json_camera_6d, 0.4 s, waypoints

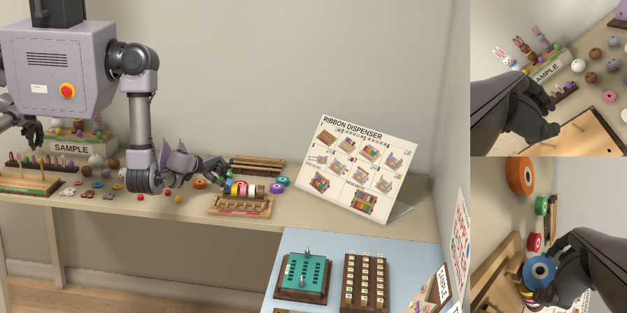R -26 93 2219, 81 58 10, 20 -43 88, 31, tips 16 14 125, 23 76 126, 5 45 62, -12 43 55, -28 40 51. L -758 -43 2279, 0 92 40, -21 39 -90, 20, tips 15 -30 125, 22 -65 126, 5 -64 125, -11 -40 67, -27 -37 59. Base. Camera 1849, 0 -92 -40
{"right": {"position": [-0.026, 0.093, 2.219], "rotation": [-0.556, 0.689, 0.465, 0.198, -0.433, 0.879], "gripper": 0.031, "thumb": [0.016, 0.014, 0.125], "index": [0.023, 0.076, 0.126], "middle": [0.005, 0.045, 0.062], "ring": [-0.012, 0.043, 0.055], "little": [-0.028, 0.040, 0.051]}, "left": {"position": [-0.758, -0.043, 2.279], "rotation": [0.977, 0.085, -0.195, -0.212, 0.392, -0.895], "gripper": 0.020, "thumb": [0.015, -0.030, 0.125], "index": [0.022, -0.065, 0.126], "middle": [0.005, -0.064, 0.125], "ring": [-0.011, -0.040, 0.067], "little": [-0.027, -0.037, 0.059]}, "base": [0.000, 0.000, 0.000]}

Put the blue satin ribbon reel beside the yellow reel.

{"right": {"position": [-0.027, 0.100, 2.222], "rotation": [-0.473, 0.739, 0.480, 0.209, -0.435, 0.876], "gripper": 0.016, "thumb": [0.021, 0.049, 0.116], "index": [0.020, 0.041, 0.114], "middle": [0.005, 0.045, 0.062], "ring": [-0.012, 0.042, 0.056], "little": [-0.027, 0.040, 0.051]}, "left": {"position": [-0.758, -0.043, 2.279], "rotation": [0.977, 0.085, -0.195, -0.212, 0.392, -0.895], "gripper": 0.019, "thumb": [0.015, -0.029, 0.125], "index": [0.022, -0.064, 0.126], "middle": [0.005, -0.064, 0.125], "ring": [-0.011, -0.041, 0.066], "little": [-0.027, -0.037, 0.059]}, "base": [0.000, 0.000, 0.000]}
